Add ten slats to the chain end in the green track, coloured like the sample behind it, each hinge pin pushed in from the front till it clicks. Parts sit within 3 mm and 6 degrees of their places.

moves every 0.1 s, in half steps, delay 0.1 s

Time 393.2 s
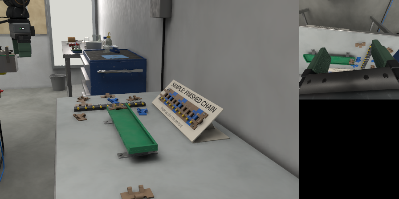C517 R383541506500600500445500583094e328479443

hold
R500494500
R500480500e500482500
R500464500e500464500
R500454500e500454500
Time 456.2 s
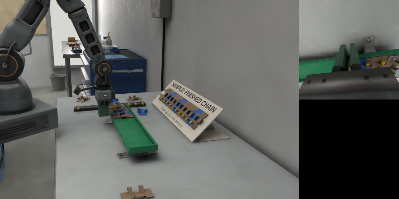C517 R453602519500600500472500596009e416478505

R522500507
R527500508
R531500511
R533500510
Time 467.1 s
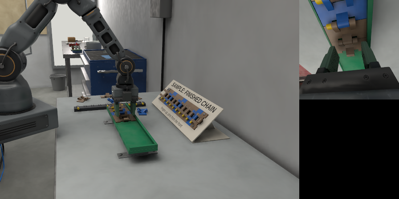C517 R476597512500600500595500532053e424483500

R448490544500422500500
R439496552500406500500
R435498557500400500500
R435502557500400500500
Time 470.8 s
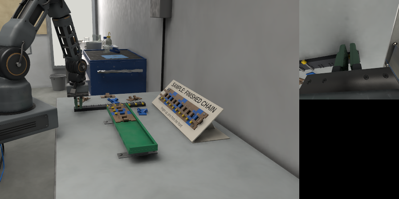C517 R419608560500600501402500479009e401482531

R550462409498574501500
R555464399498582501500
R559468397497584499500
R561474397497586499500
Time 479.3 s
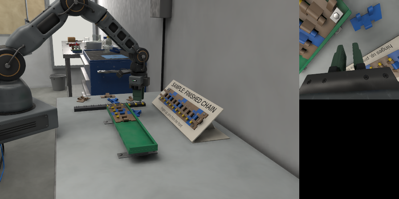C517 R488593546501600500537499593014e428491516

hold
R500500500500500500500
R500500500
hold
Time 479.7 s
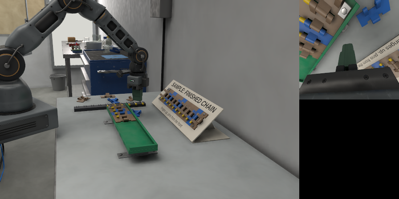C517 R487593543500600500542500591000e428490515

R499500506500496500540
R495500518500490500540
R490508540500480500540
R486530567500464500540
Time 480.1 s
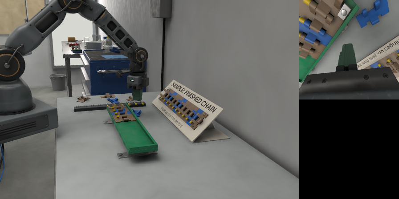C517 R487593545500600500539500592000e428490515

R485546579500458500540
R486548574500462500540
R489540555500470500540
R492530534500480500538
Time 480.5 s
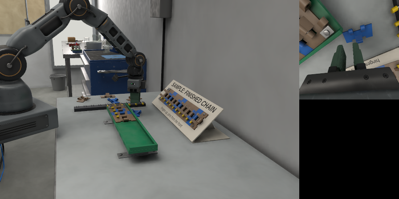C517 R484601560500600500513500599024e429497524

R495520518500490500500
R499510506
hold
hold
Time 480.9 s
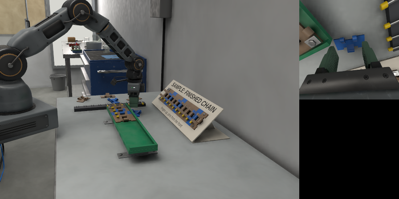C517 R483606564500600499503501600060e430501528

hold
R507510500
R512524499503500501494
R509536499
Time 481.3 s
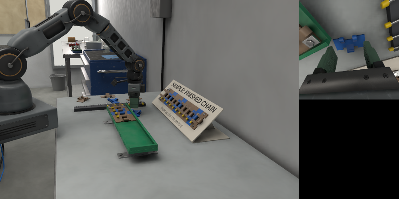C517 R484607565500600500503500600062e431502528

R502538499500500500490
R500530500
R500520500500500500460
R500508500500500500460
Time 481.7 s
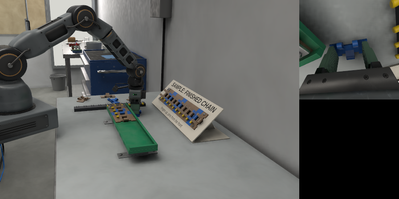C517 R485614564500600500503500600051e433506529

R500502500500500500460
R500500500500500500490
R501498497500500500490
R498482487500506500490
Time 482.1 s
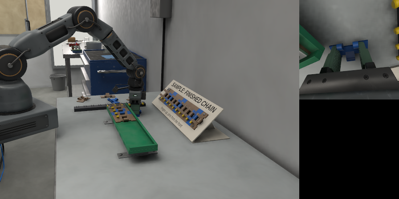C517 R485615564500600500503500600042e434507529

R497466471500516500500
R496452436500534500500
R494446403500552500500
R492446383500562500500
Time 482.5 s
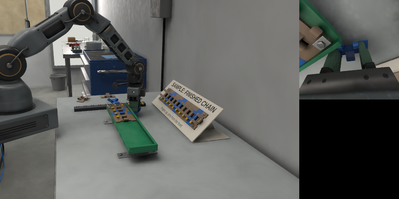C517 R485607555501600501521499598042e432501525

R483452370497566502500
R463448350494568509500
R487496502502494499500 B500500500
R488496503495490503490 B500500500
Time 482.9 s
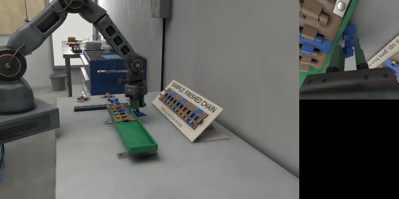C517 R488601539508599506555491583025e428490513

R487496502496492505490
R486498497496494508490
R486498497495496511490
R490498499497498507477
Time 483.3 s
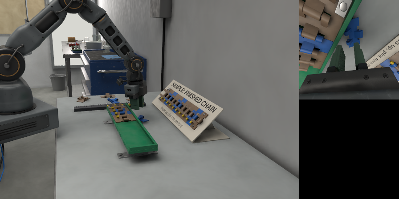C517 R487600539508600505553491585020e429490513

R497498502
hold
hold
hold
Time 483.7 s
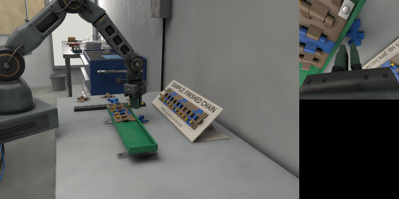C517 R486600539506600504552493585005e429490513

R500496500500500500540
R502474499500500500540
R500448500500500500540
R501436502500500500540
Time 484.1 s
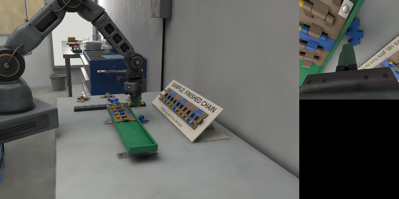C517 R487596540506600504552493585000e428489513

R501436502500500500540
R503436501500500500540
R502440499500500500540
R500462500500500500537
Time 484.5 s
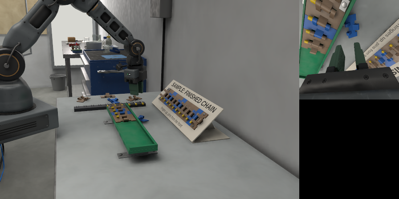C517 R487583540506600504552493585029e422483510

R500486500
hold
hold
hold
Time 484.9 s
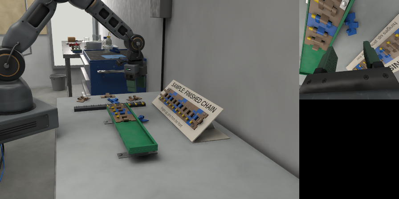C517 R487579540506600504552493585062e420482509

hold
R502500503499484503500
R503504508502464506500
R506518513502436513500
R508534516500412519492
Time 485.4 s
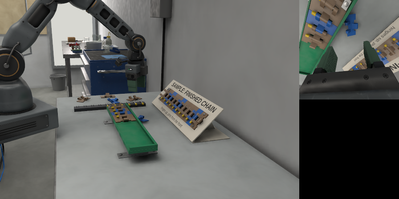C517 R487580540504600505542494591062e421482510

R509544518497398521500
R508548516493392519500
R507548514491390515500
R509550513488394515500
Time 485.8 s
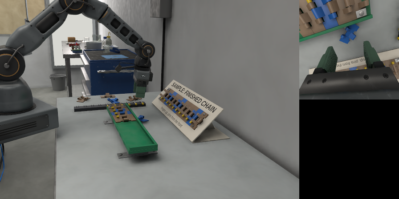C517 R489588544487599499473497596062e431493515

R509550511488410510500
R509548506490432507500
R502542499494462502500
R497536495
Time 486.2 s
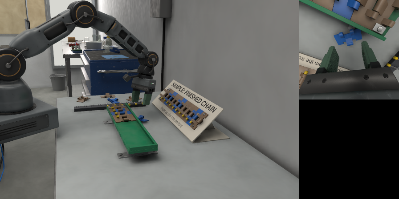C517 R491599546485597481419499559054e436504522

R497522495
hold
R500500500
hold
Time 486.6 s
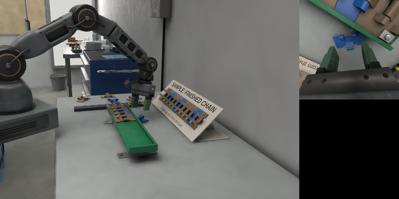C517 R490604545486597479416500555054e437506523

R500502500
R499518496502500499500
R496536491
R493540490502500499500
R496534493
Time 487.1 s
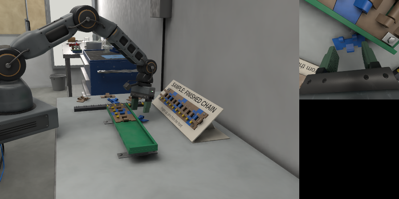C517 R490607544487597480416500555054e438507523

R498524497
R498518497500500500460
R499510498500500500460
R499502498500500500460
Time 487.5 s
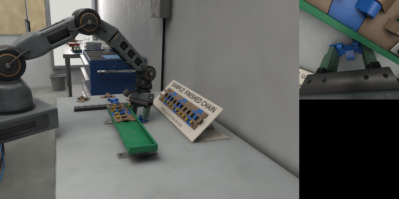C517 R489613543487597481416500555054e439510523

hold
R500498500500500500460
R500500500500500500460
R500498500500500500490
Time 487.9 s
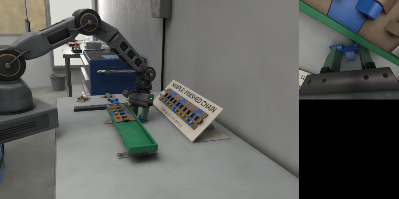C517 R489614543487597481416500555042e439510523

R503494501500500500490
R509484503500500500490
R518470505
R523454506
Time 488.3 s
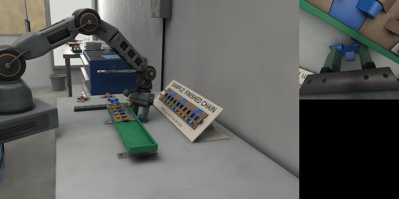C517 R490612543487597481416500555042e439509523

R515432505
R504418499500504500500
R496422486502522499500
R490438471503542498500
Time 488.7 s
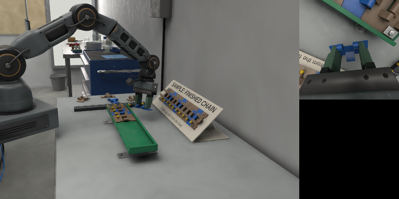C517 R493599544487597481417500555042e436504521

R485458452504568495500
R479474439504588495500
R478486433504596492500
R479496432503598491500
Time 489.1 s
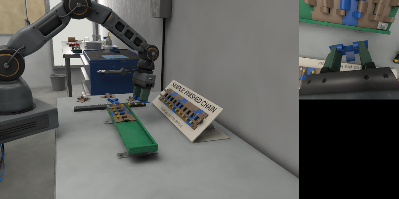C517 R490589535484598491451500587042e432494513

R479502432501598490500
R481506431496598491500
R481508431494598492500
R481512431494598492500
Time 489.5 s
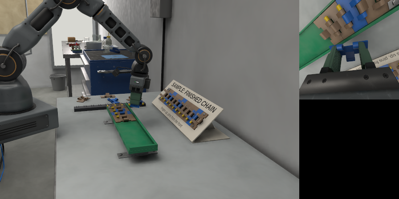C517 R486589520489599502521501598042e428486503

R481516431493596490500
R481520431493592493500
R485522441492580496500
R487524451493566497500
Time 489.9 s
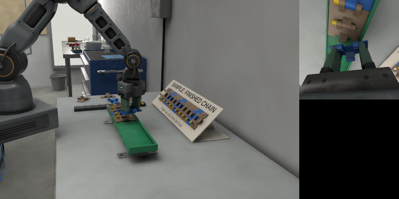C517 R481592506497600503580501561042e424482497

R492524469493544497500
R493524483496524498500
R497516495
R499506498
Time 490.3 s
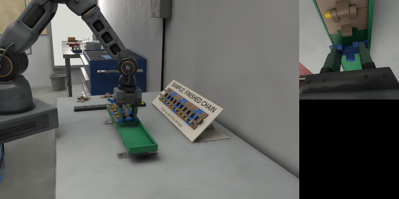C517 R479597498499600500596501529042e425483494

hold
hold
R503500501
R503502501
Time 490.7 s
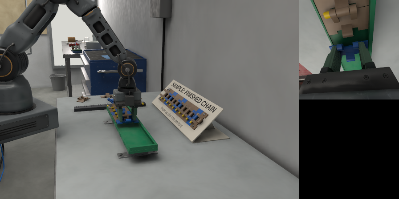C517 R479598498500600500596500529042e426483494

R501508502
R501512504
R502512506
R502510506
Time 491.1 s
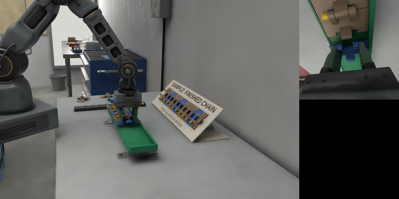C517 R480600499500600500596500529042e427484494

R500508507
R498508511
R497506514
R495504515
